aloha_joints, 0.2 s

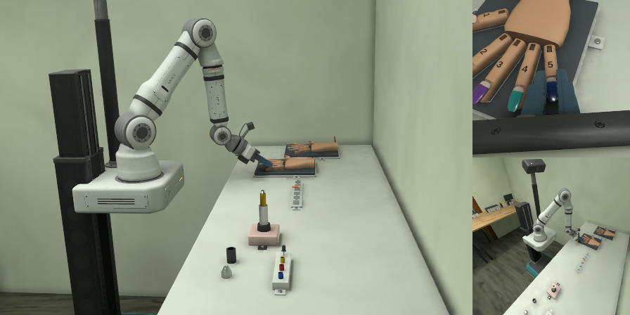R joints -41 36 140 18 -50 -2, 472 284 50, 74 32 -59, 40 -92 0, 11. Torso joints 494. Base. Camera 661 -1678 581, -15 96 -25, 99 14 -4
[-0.709, 0.622, 2.450, 0.316, -0.873, -0.032, 0.10, 0.494, 0.000, 0.000, 0.000]

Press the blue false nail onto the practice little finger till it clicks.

[-0.707, 0.648, 2.439, 0.312, -0.869, -0.028, 0.00, 0.493, 0.000, 0.000, 0.000]
